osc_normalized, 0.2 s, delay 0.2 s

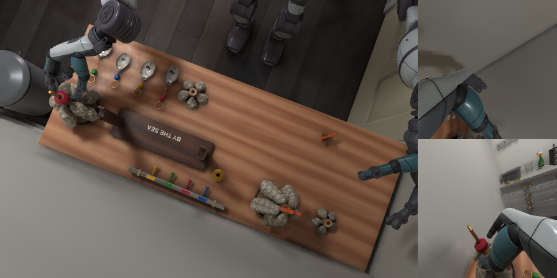R 674 -439 171, 82 2 -57, 3 -100 1, 31, tips 21 23 153, 22 93 155, 9 54 92. L 657 393 333, 83 -54 -14, -49 -82 30, 119, tips 21 14 152, 30 -130 154, 6 -130 154. Base. Camera 729 10 1166, -7 -3 -100, -36 93 0

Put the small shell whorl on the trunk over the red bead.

[-0.166, 0.232, -0.011, -0.001, 0.003, 0.055, 0.62, 0.000, 0.026, 0.000, 0.000, -0.018, 0.000, 0.000, 0.000, 0.000, 0.000, 0.000, 0.000, 0.000, 0.000, 0.000, -1.00, 0.000, 0.000, 0.000, 0.000, 0.000, 0.000, 0.000, 0.000, 0.000, 0.000, 0.000, 0.000]
